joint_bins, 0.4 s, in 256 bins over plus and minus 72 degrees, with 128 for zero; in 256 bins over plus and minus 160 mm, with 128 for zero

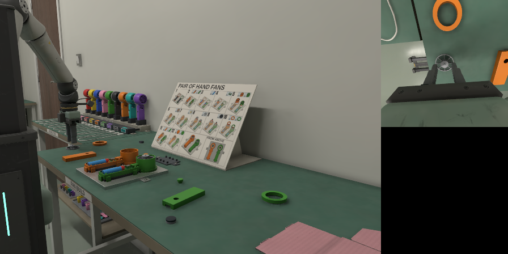R joints 31 32 -15 107 11 43 39, 408 -336 38, 0 0 -100, -100 1 0, 36. Torso joints 425. Base. Camera -834 82 304, 75 -64 -18, -65 -76 -1

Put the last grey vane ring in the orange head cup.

129 131 129 129 129 125 127 82 128 128 128 128
